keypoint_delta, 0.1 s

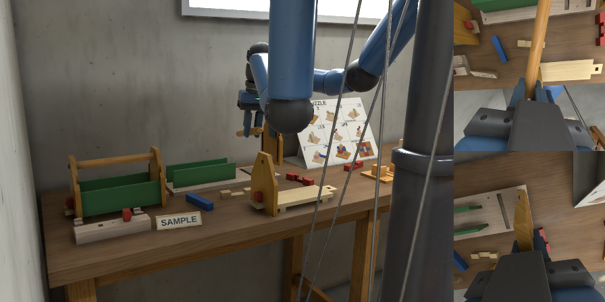R 183 284 1403, -5 99 13, 89 -2 46, 18. L 73 221 1104, -9 99 10, 98 7 19, 20. Base. Camera 457, 0 24 97, 100 0 0

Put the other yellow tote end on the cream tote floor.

R545476472518499509485499494 L536495515499499493538504512 B500500500
